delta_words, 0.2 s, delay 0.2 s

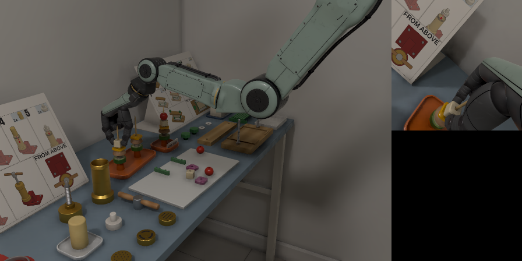R -244 467 1108, 0 100 0, -93 0 36, 9, tips 19 37 149, 21 75 150, 8 54 76, -13 52 67. Camera 577, 0 36 93, 100 0 0

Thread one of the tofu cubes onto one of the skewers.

R down 1 close 1t499500500i500501500m500499501r500499501
